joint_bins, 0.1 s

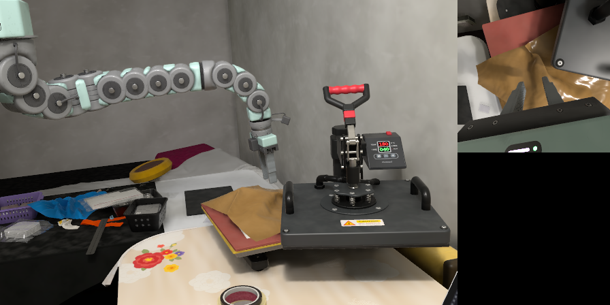R joints -36 32 21 -1 -2 -28 -12, 806 69 943, 11 3 -99, 10 -99 -2, 38. Torso joints 274. Base. Camera 422 -1310 1382, 18 95 -24, 98 -20 -8

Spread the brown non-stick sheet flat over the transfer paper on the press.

116 129 136 128 124 127 138 161 128 128 128 128
